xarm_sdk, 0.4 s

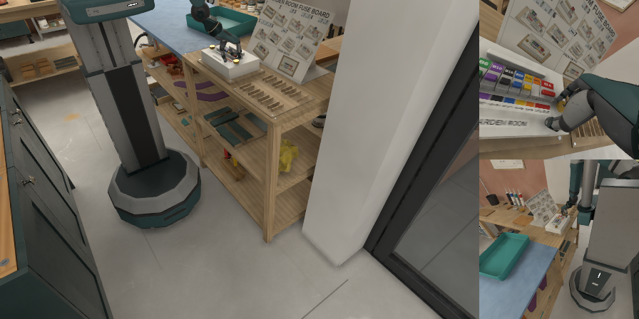R 286 443 943, 0 0 -100, 48 88 0, 25, tips 15 19 125, 15 76 126, 6 43 74. Base. Camera 1340 -216 1486, -61 39 -68, 57 82 -3
arm.set_servo_cartesian([285.7, 442.9, 943.2, 179.9, 0.0, 151.2])
arm.set_gripper_position(225)
arm.move_thumb(15.3, 19.3, 124.6)
arm.move_index(15.0, 76.4, 125.7)
arm.move_middle(6.5, 43.2, 73.9)
base.move(0.0, 0.0, 0.0)

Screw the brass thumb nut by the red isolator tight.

arm.set_servo_cartesian([288.6, 443.2, 943.0, 179.9, 0.1, 150.9])
arm.set_gripper_position(221)
arm.move_thumb(15.3, 19.4, 124.6)
arm.move_index(14.2, 74.2, 124.8)
arm.move_middle(6.5, 43.2, 74.0)
base.move(-0.1, 0.0, 0.0)
